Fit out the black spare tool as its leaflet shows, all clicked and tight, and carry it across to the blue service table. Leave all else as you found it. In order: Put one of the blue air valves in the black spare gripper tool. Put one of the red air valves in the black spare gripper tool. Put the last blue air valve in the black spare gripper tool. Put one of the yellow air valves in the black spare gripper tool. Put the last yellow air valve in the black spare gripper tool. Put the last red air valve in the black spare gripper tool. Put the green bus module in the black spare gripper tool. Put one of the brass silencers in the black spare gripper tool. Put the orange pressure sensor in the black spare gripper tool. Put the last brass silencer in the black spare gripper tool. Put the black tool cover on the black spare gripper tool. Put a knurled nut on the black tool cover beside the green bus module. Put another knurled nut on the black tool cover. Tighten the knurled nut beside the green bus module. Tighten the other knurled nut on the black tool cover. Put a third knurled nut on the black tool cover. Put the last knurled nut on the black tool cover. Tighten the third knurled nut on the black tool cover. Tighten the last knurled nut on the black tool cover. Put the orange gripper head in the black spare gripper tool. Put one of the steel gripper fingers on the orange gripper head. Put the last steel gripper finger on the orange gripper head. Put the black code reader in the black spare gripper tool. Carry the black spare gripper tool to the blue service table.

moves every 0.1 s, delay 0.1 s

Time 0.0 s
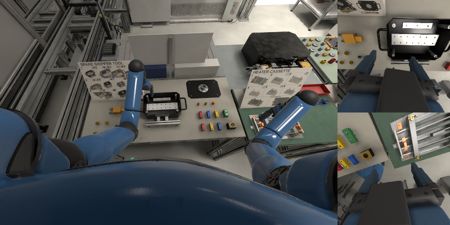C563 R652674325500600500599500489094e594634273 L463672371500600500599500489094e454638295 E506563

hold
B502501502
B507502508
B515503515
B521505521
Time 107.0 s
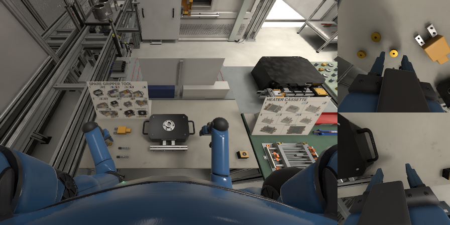C559 R565693328499598519600501499065e555651239 L397715324500600500582500557048e440650257 E500558

R552502483492500499500
R551502483492500499500
R550502484492500499500
R547502485493500499500
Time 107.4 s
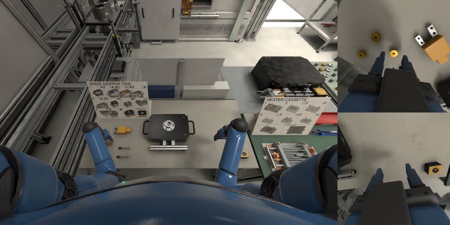C559 R590694319499600507600501500065e556651245 L397715324500600500582499557048e440650257 E500558

R537501488494501499500
R525500492495501499500
R513500496
hold
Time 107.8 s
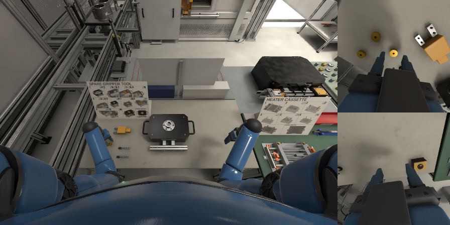C559 R601695315499600501600501499065e558651249 L397715324500600500582500557048e440650257 E500558

hold
R500500500
L500501499
L500509500
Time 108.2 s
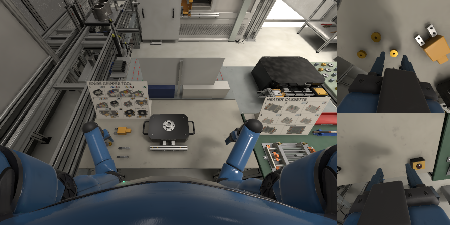C559 R602695315500600500600501499065e559651250 L397715324500600500582500557048e440650257 E500558

L501517500
L500519500
L500517500
L500510500
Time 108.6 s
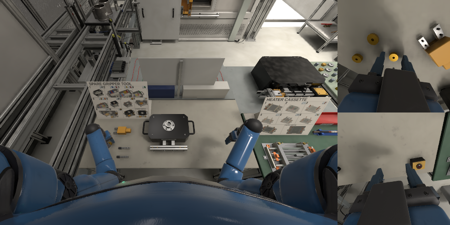C559 R602695315500600500600500499065e559651250 L397722324500600500582500557048e439650257 E500558

hold
hold
L500500499500500500464
L500500499
hold
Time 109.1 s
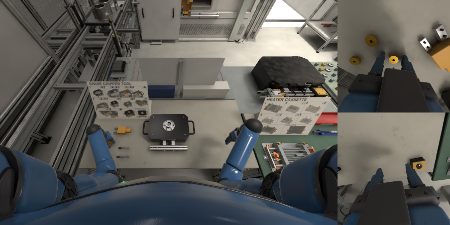C559 R602695315500600500600500499065e559651250 L397724324500600500582500557048e439650258 E500558

hold
hold
hold
hold
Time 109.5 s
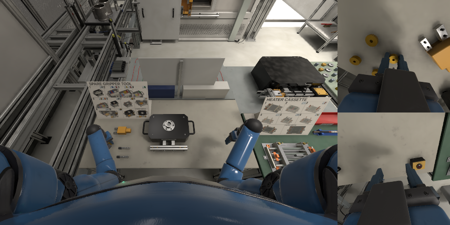C559 R602695315500600500600500499065e559651249 L397724324500600500582500557025e439650257 E500558

hold
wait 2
L501488500
L504475500
L511466501500502500500
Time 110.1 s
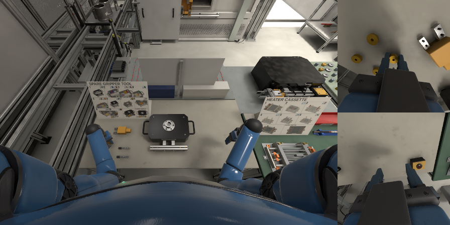C559 R602695315500600500600500499065e559651249 L398718324500600500582500557025e440650256 E500558

L519461502499504500500
L532461502499506500500
L544465503500508500500
L552473504500509500500
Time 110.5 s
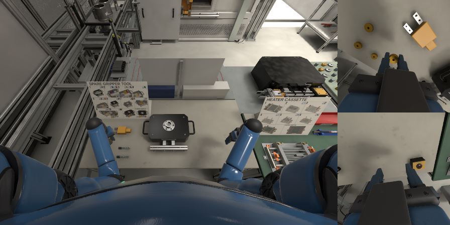C559 R602695315500600500600500499065e559651250 L408704325500600500586500551025e443650254 E500558

L556481504500510499500
L559489504500511499500
L560494504500511499500
L560497504500511499500
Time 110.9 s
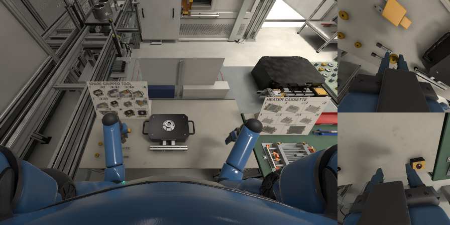C559 R602695315500600500600500499065e559651250 L433696326499600500593501537025e447651249 E500558

L560499505500511499500
L561500505500511499500
L561500505500511499500
L561500505500511499500
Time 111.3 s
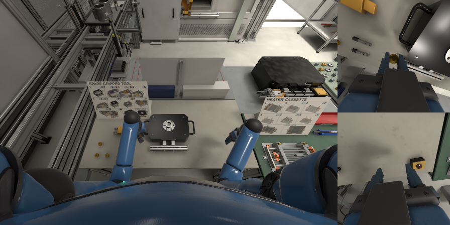C559 R602695315500600500600500499065e559651250 L460696328499600500598501521025e448651249 E500558

L561501505500511499500
L561501504500511499500
L561500504500511499500
L561500505500511499500
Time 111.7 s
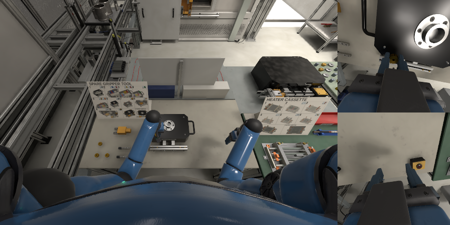C559 R602695315500600500600500499065e559651249 L486696329499600500600501504025e452650256 E500558

L561500505500511499500
L558500504500510499500
L554500504500509499500
L547500504500508500500
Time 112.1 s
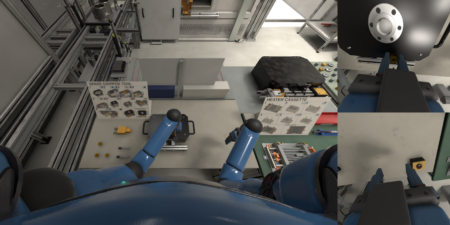C559 R602695315500600500600500499065e559651249 L512696331500600500599500488025e463647266 E500558

L539500503500507500500
L531500502500506499500
L523500502500504499500
L512500501500502499500
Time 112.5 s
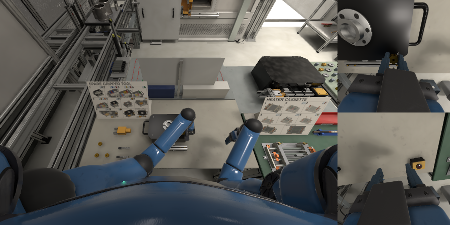C559 R602695315500600500600500499065e559651249 L527696332500600500598500479025e473643273 E500558

hold
hold
hold
L500503500
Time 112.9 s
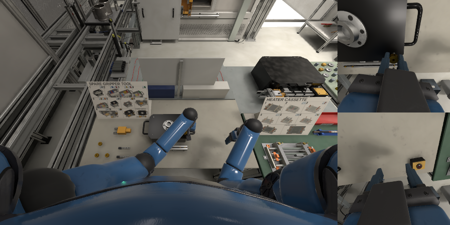C559 R602695315500600500600500499065e559651249 L529696332500600500597500478025e475642274 E500558

L501507500
L501508500
L500507500
L499506500
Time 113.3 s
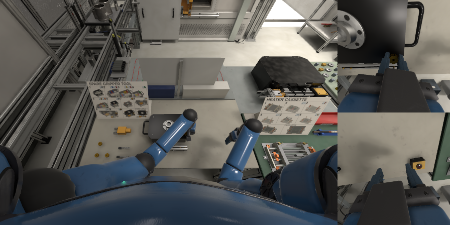C559 R602695315500600500600500499065e559651249 L530699332500600500597500478025e475642274 E500558

L499505499
hold
L499502500
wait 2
L499502500500523501500
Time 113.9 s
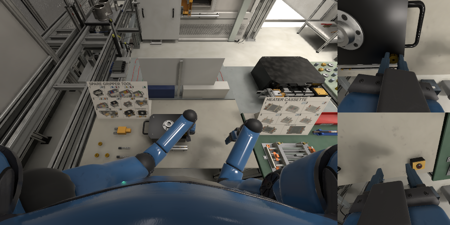C559 R602695315500600500600500499065e559651250 L530700332500600500597500478025e475642274 E500558

L499502500500546501500
L499502500500554500500
L499501500500550500500
L499501500500531501500
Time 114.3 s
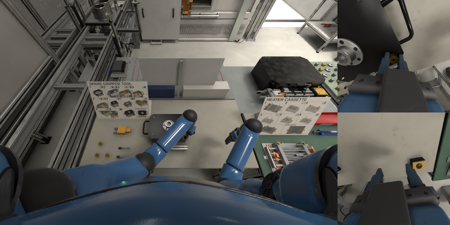C559 R602695315500600500600500499065e559651250 L530700332500600500572500430025e475642274 E500558

L499501500500512500500
hold
hold
L500500500
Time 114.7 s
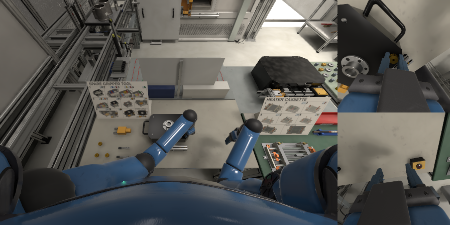C559 R602695315500600500600500499065e559651250 L530700332500600500550500413025e475642274 E500558

hold
hold
hold
L500500500500500500515
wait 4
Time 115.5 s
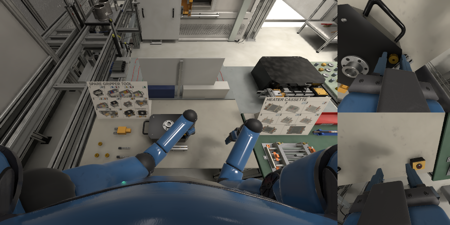C559 R602695315500600500600500499065e559651250 L530700332500600500550500413040e475642274 E500558

hold
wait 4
L496490500500498500500
L491481499500494501508
L480480495500487501500
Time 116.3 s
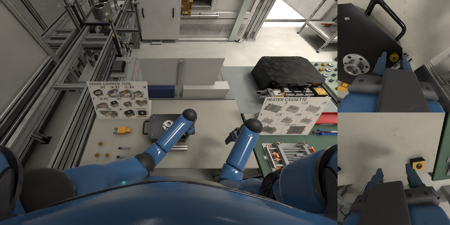C559 R602695315500600500600500499065e559651249 L529697332500600500552500414040e474642274 E500558

L468483492500479500500
L455490490500471500500
L447497488500465500500
L443500487500462500500
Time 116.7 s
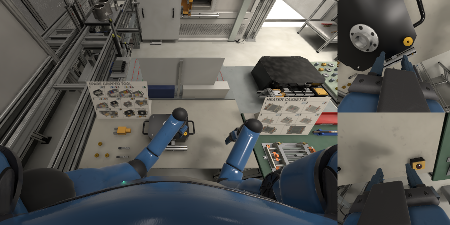C559 R602695315499600500600501499065e559651250 L510691328500600500583500444048e463647265 E500558

L442500487500462500500
L442500488500462501500
L443500488499462501500
L443500487499462501500
